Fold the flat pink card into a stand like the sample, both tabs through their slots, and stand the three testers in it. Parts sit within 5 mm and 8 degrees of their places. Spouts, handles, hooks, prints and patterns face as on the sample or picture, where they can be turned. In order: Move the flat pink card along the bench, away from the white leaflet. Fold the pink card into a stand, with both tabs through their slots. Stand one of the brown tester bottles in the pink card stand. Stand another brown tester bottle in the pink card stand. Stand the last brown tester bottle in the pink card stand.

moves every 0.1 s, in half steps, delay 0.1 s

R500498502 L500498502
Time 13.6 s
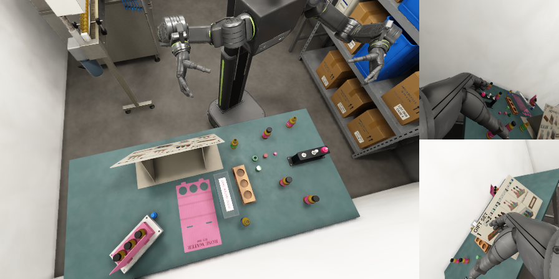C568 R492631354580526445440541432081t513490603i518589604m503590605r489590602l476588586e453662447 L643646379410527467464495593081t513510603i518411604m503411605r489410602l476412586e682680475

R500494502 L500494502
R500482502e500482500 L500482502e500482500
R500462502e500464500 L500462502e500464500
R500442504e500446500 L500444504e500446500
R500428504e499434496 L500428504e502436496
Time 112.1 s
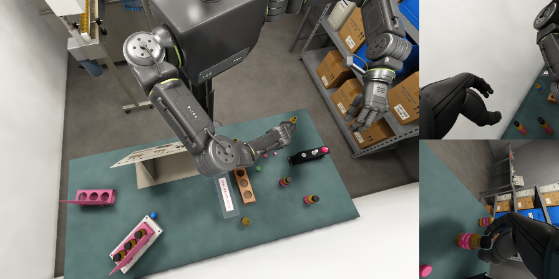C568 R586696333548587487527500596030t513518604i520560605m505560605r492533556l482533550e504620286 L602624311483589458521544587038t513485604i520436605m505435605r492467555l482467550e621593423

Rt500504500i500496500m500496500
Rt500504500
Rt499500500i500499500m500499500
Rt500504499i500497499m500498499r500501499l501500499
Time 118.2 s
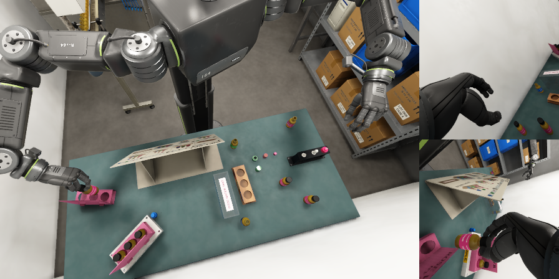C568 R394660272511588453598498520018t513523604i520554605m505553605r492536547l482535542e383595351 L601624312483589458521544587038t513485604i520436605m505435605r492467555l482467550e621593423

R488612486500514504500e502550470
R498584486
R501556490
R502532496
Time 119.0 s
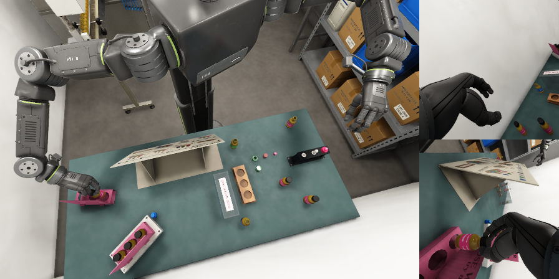C568 R390682270505587452600500510018t513523604i520554605m505553605r492536547l482535542e384606347 L601624311483589458521544587038t513485604i520436605m505435605r492467555l482467550e621593423

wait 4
R503498504
hold
hold
R502498502
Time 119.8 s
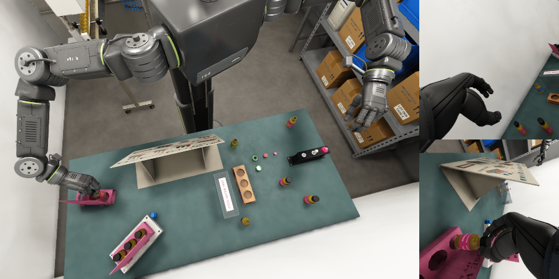C568 R391682271505588452600500510018t513523604i520554605m505553605r492536547l482535542e384606347 L601624311483589458521544587038t513485604i520436605m505435605r492467555l482467550e621593423

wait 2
R500508498
R501516494500502498500e503522492
R499524490e505530491
R499526490502504498500e507532493
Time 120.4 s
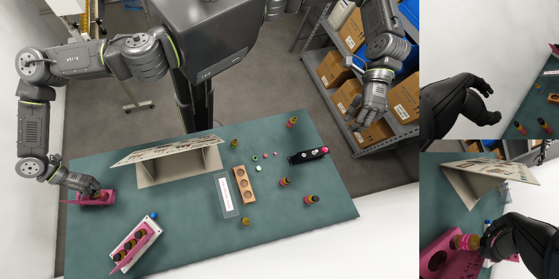C568 R391683270505588452600500510018t513523604i520554605m505553605r492536547l482535542e384606347 L601624311483589458521544587038t513485604i520436605m505435605r492467555l482467550e621593423

R499522494
R500520498
R500516500
R500514500
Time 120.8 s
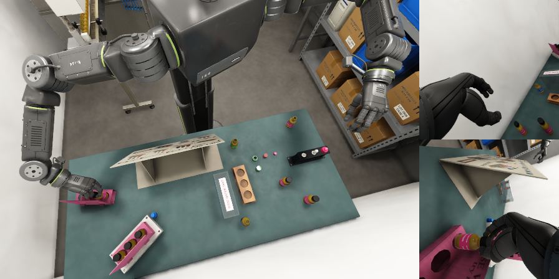C568 R391687269505588453600499508018t513523604i520554605m505553605r492536547l482535542e385611345 L601624311483589459521544587038t513485604i520436605m505435605r492467555l482467550e621593423

hold
hold
hold
hold
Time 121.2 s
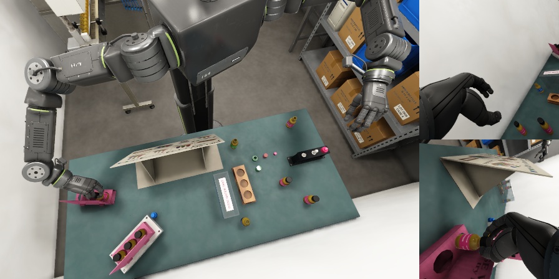C568 R391689268505588453600499508018t513523604i520554605m505553605r492536547l482535542e385612345 L601624311483589459521544587038t513485604i520436605m505435605r492467555l482467550e621593423

R500508504
R500518504e506524501
R500528504e508532499
R500532504e510536499
R500528502
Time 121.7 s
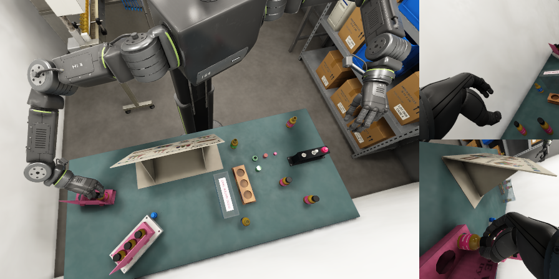C568 R390691269505588453600499508018t513523604i520554605m505553605r492536547l482535542e386615345 L601624311483589458521544587038t513485604i520436605m505435605r492467555l482467550e621593423

R500522504
R502514502
hold
hold
